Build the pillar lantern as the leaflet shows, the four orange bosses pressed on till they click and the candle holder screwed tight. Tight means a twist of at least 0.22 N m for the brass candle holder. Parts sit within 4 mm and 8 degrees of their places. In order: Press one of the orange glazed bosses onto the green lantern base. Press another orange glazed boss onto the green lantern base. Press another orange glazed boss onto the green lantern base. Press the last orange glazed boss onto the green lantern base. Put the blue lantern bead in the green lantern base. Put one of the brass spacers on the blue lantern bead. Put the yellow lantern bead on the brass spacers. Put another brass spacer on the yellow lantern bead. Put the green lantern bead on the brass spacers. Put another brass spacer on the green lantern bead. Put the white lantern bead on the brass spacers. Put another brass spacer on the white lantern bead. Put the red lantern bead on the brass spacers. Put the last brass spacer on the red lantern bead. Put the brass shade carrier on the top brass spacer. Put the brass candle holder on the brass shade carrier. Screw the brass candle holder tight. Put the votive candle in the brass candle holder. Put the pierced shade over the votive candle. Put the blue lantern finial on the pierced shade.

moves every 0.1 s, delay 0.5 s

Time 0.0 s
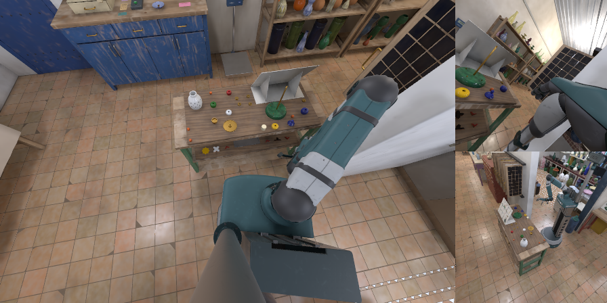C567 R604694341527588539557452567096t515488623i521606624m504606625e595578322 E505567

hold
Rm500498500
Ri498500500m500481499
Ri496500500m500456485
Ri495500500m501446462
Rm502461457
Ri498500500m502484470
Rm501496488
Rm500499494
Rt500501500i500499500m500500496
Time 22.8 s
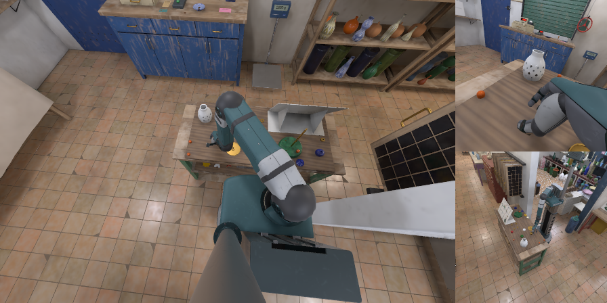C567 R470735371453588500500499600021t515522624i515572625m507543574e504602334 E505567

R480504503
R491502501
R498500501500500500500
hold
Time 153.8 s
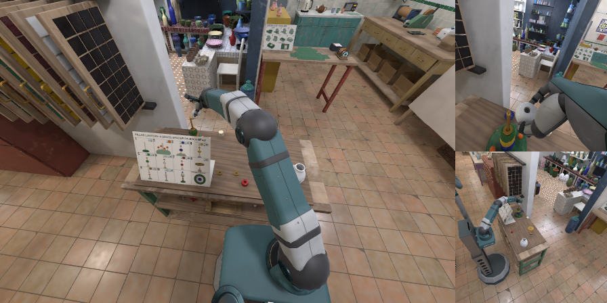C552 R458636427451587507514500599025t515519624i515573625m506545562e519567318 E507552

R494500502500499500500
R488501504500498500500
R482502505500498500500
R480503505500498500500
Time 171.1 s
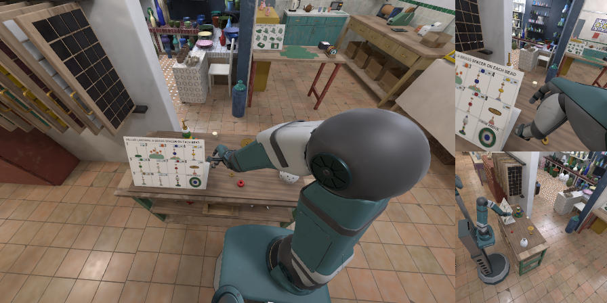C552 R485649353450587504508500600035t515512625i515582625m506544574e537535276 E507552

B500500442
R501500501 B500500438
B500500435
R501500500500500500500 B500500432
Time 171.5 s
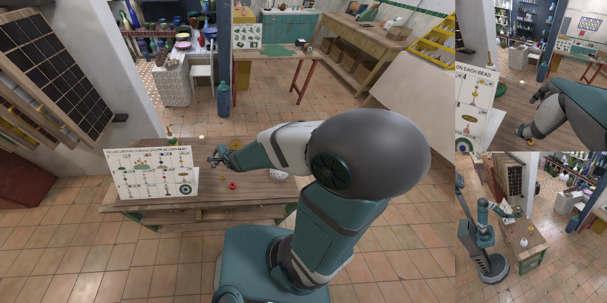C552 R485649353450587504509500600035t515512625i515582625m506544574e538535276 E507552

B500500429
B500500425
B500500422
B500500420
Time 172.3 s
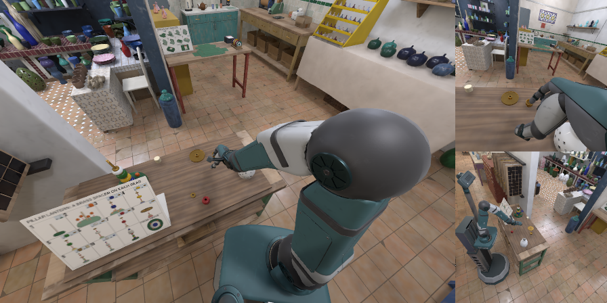C552 R485649353450587505509500600035t515512625i515582625m506544574e538535276 E507552

B500500414
B500500413
B500500413
B500500414
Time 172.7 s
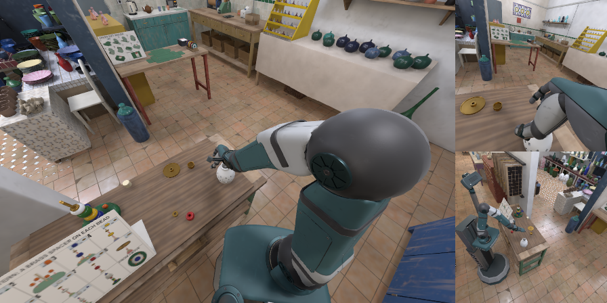C552 R485649353450587505509500600035t515512625i515582625m506544574e537535276 E507552

B500500414
B500500415
B500500416
B500500418
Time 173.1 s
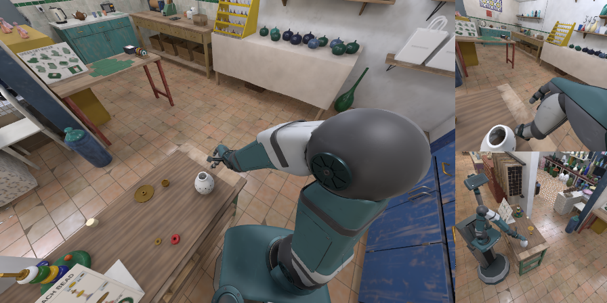C552 R485649353450587504509500600035t515512625i515582625m506544574e539535276 E507552

B500500420
B500500422
B500500425
B500500428
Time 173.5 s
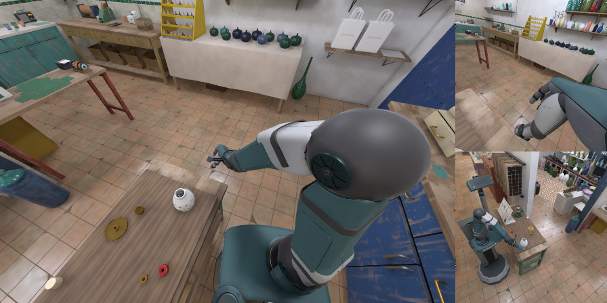C552 R485649353450587504509500600035t515512625i515582625m506544574e538535276 E507552

B500500430
B500500434
B500500437
B500500441
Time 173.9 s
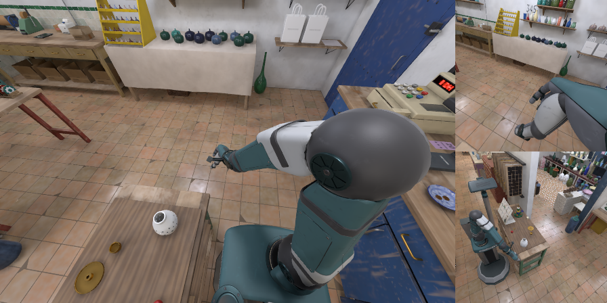C552 R485649353450587504509500600035t515512625i515582625m506544574e537535276 E507552

B500500445
B500500450
B500500454
B500500458
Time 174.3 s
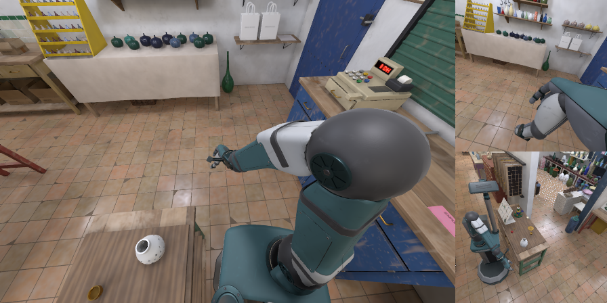C552 R485649353450587504509500600035t515512625i515582625m506544574e538535276 E507552

R500500500 B500500463
B500500468
B500500474
R500499500 B500500478
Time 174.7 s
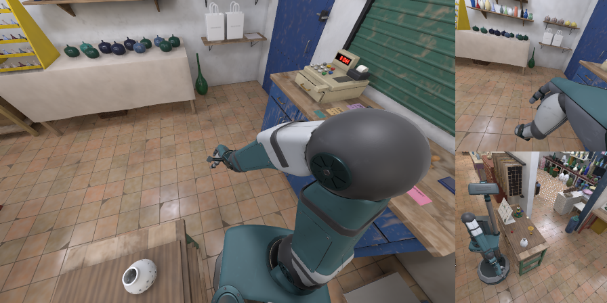C552 R485649353450587504509500600035t515512625i515582625m506544574e538535276 E507552

B500500484
R499500499 B500500489
B500500494
R500500500
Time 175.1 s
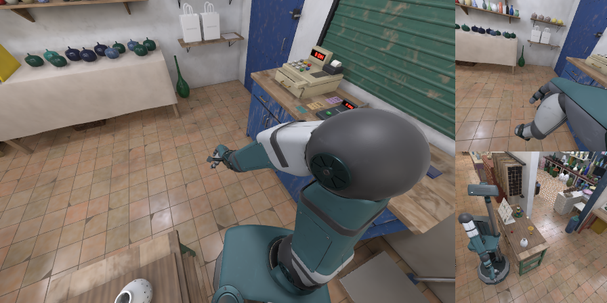C552 R485649353450587504509500600035t515512625i515582625m506544574e538535276 E507552

hold
hold
hold
B501500502
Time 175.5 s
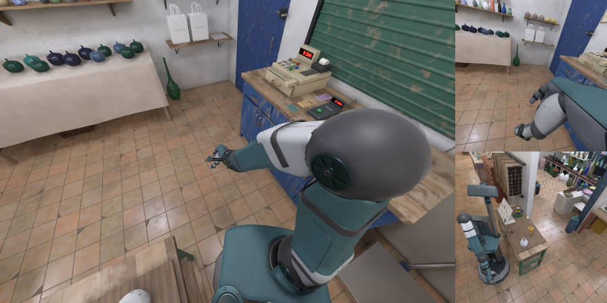C552 R485649353450587504508500600035t515512625i515582625m506544574e537535276 E507552

B506500507
B513500514
B520500522
B526501530
R499500500 B532501537
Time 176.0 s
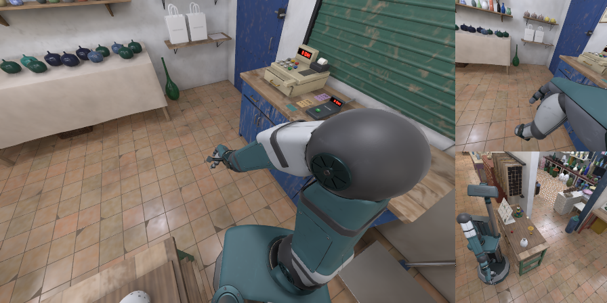C552 R485649353450587504508500600035t515512625i515582625m506544574e537535275 E507552

B538501542
B544502549
B549503557
R499500500 B553503560
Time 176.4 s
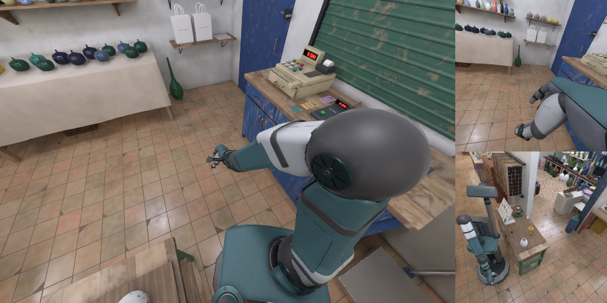C552 R485649353450587504508500600035t515512625i515582625m506544574e537535276 E507552

B558503563
R500500500500500500500 B562504569
B565505574
R499501500 B568505576
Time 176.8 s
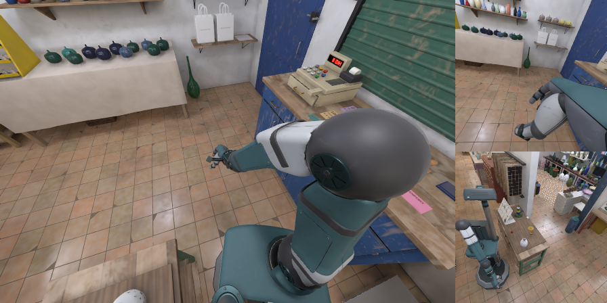C552 R485649353450586504508500600035t515512625i515582625m506544574e537535276 E507552

B571505577
B571505579
R499500500 B572506581
B573506582
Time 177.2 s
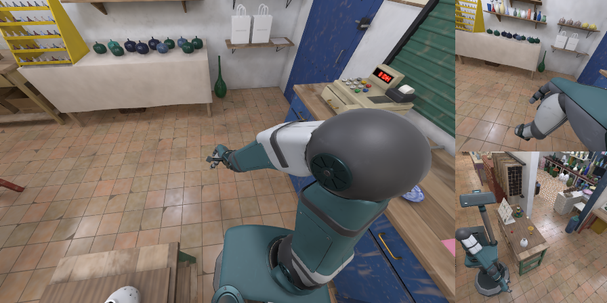C552 R485649353450586504508500600035t515512625i515582625m506544574e537535276 E507552

B573506581
B571506579
B569506577
B568505574
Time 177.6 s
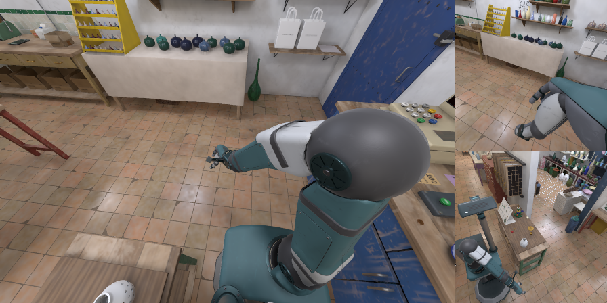C552 R484649353450586504508500600035t515512625i515582625m506544574e536535279 E507552

B565505570
B562505569
B558504564
B553504557
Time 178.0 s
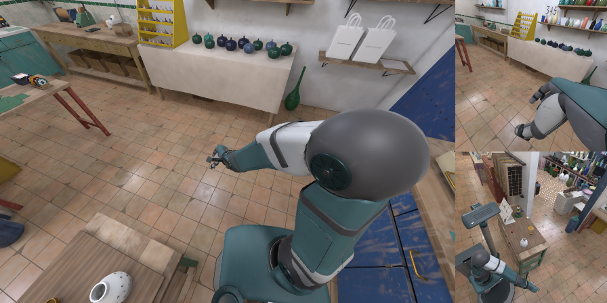C552 R484649353450586504508500600035t515512625i515582625m506544574e536535279 E507552

B548503553
B544503547
B538502541
R501500500 B532502534
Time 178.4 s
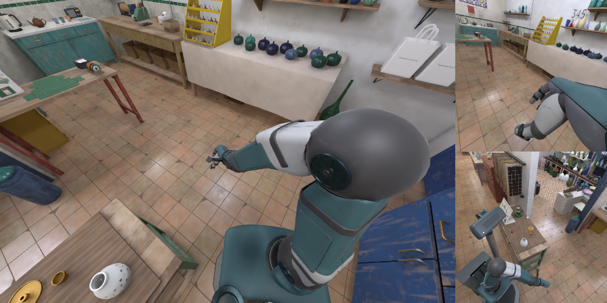C552 R484649353450586504508500600035t515512625i515582625m506544574e537535278 E507552

B525502526
B519501518
B513501511
R501499500
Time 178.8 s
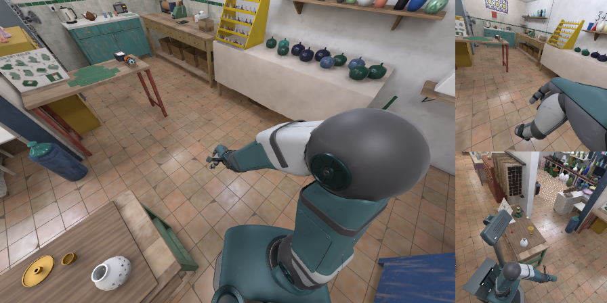C552 R484649353450586504508500600035t515512625i515582625m506544574e537535275 E507552

hold
hold
hold
hold
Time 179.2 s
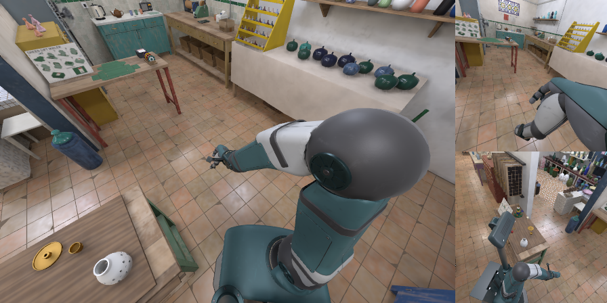C552 R485649353450587504508500600035t515512625i515582625m506544574e537535275 E507552

hold
hold
hold
hold
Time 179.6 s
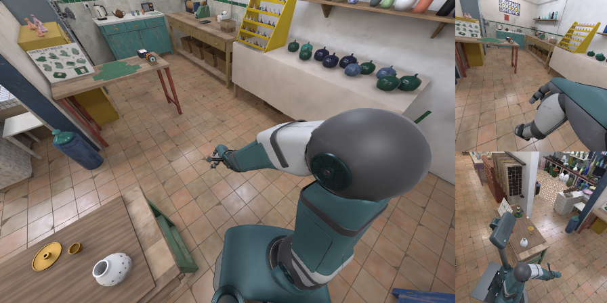C552 R485649353450587504508500600035t515512625i515582625m506544574e537535276 E507552

B500500501
B500500508
B500500514
B500500513
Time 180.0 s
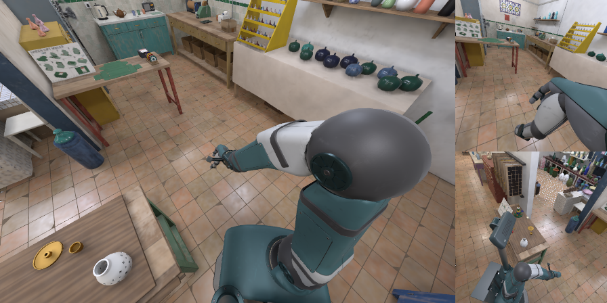C552 R485649353450587504508500600035t515512625i515582625m506544574e537535276 E507552

hold
B504500503
B508500505
B512500507
